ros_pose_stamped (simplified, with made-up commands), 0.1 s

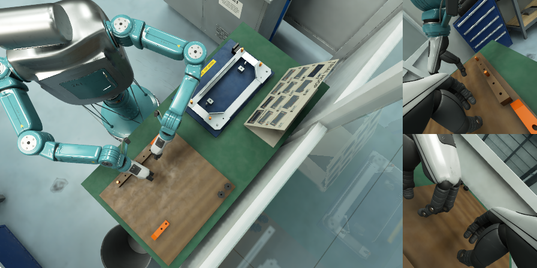R 598 86 111, 0 0 -100, 83 56 0, 24, tips 15 27 124, 21 67 125, 4 66 126. L 526 186 111, 0 0 -100, -57 82 0, 25, tips 15 -27 124, 21 -67 125, 4 -67 125. Base. Camera 766 287 1201, -21 9 -97, 38 92 0
right_pose: {position: {x: 0.5978, y: 0.0855, z: 0.1109}, orientation: {x: -0.469, y: -0.883, z: -0.001, w: 0.002}}
right_gripper: {position: 0.0243}
right_thumb: {thumb_x: 0.0149, thumb_y: 0.0274, thumb_z: 0.1240}
right_index: {index_x: 0.0214, index_y: 0.0669, index_z: 0.1254}
right_middle: {middle_x: 0.0045, middle_y: 0.0664, middle_z: 0.1255}
left_pose: {position: {x: 0.5258, y: 0.1860, z: 0.1113}, orientation: {x: 0.296, y: -0.955, z: 0.001, w: 0.001}}
left_gripper: {position: 0.0247}
left_thumb: {thumb_x: 0.0147, thumb_y: -0.0270, thumb_z: 0.1239}
left_index: {index_x: 0.0213, index_y: -0.0668, index_z: 0.1252}
left_middle: {middle_x: 0.0036, middle_y: -0.0666, middle_z: 0.1254}
base: {forward: 0.0000, left: 0.0000, turn_left: 0.000}

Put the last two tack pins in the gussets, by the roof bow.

right_pose: {position: {x: 0.5971, y: 0.0863, z: 0.1109}, orientation: {x: -0.470, y: -0.883, z: 0.000, w: 0.001}}
right_gripper: {position: 0.0246}
right_thumb: {thumb_x: 0.0150, thumb_y: 0.0280, thumb_z: 0.1241}
right_index: {index_x: 0.0214, index_y: 0.0661, index_z: 0.1253}
right_middle: {middle_x: 0.0045, middle_y: 0.0665, middle_z: 0.1255}
left_pose: {position: {x: 0.5252, y: 0.1871, z: 0.1116}, orientation: {x: 0.296, y: -0.955, z: 0.002, w: 0.001}}
left_gripper: {position: 0.0244}
left_thumb: {thumb_x: 0.0148, thumb_y: -0.0270, thumb_z: 0.1239}
left_middle: {middle_x: 0.0036, middle_y: -0.0661, middle_z: 0.1256}
base: {forward: -0.0120, left: -0.0340, turn_left: -0.088}
